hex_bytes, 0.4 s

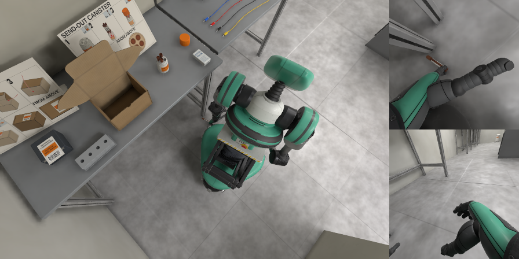R 538 1589 652, -54 75 39, 65 6 76, 85, tips 15 -3 124, 21 96 126, 4 97 126, -12 97 122, -28 97 106. L 250 1781 643, 38 77 -52, 53 -64 -56, 96, tips 123 -7 35, 26 -144 96, 6 -143 113, -9 -33 66, -21 -39 60. Base. Camera 1846, 2 94 33, 100 -2 0

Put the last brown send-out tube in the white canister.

8008008008008008001D380080080080080080080080080080080080080080080080080080080080080000880080080080C7FE7EF7BB7C77B4800800800800800800800800800
